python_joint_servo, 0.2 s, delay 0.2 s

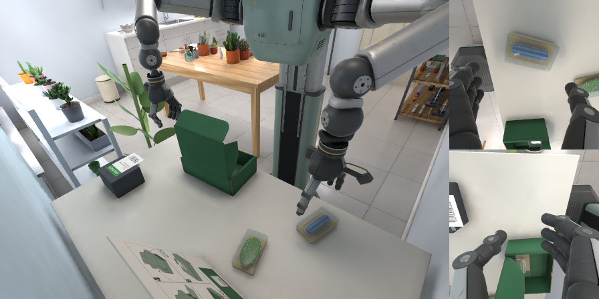R joints 109 43 -118 107 -72 9 -32, 510 -244 966, -1 0 -100, -100 -6 1, 51, tips 0 -36 145, 23 33 147, 0 33 146, -23 33 146. L joints 106 60 -124 105 -65 5 -54, 488 357 909, 0 -7 -100, 99 -13 1, 125, tips 0 72 145, 23 -71 146, 0 -71 146, -23 -71 146. Torso joints 771. Base. Camera 949 490 1386, -58 -57 -58, -66 75 -9
right.servo_j([1.900, 0.754, -2.064, 1.869, -1.251, 0.154, -0.553])
right.gripper.move(0.051)
right.move_thumb(0.000, -0.036, 0.145)
right.move_index(0.023, 0.033, 0.147)
right.move_middle(0.000, 0.033, 0.146)
right.move_ring(-0.023, 0.033, 0.146)
left.servo_j([1.847, 1.050, -2.167, 1.827, -1.141, 0.093, -0.950])
left.gripper.move(0.125)
left.move_thumb(0.000, 0.072, 0.145)
left.move_index(0.023, -0.071, 0.146)
left.move_middle(0.000, -0.071, 0.146)
left.move_ring(-0.023, -0.071, 0.146)
torso.move(0.771)
base.move(0.000, 0.000, 0.000)

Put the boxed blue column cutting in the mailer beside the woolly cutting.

right.servo_j([1.902, 0.756, -2.063, 1.872, -1.253, 0.155, -0.551])
right.move_thumb(0.000, -0.035, 0.145)
left.servo_j([1.843, 1.005, -2.193, 1.710, -1.147, 0.129, -1.188])
left.move_index(0.023, -0.070, 0.147)
left.move_middle(0.000, -0.070, 0.147)
left.move_ring(-0.023, -0.070, 0.147)
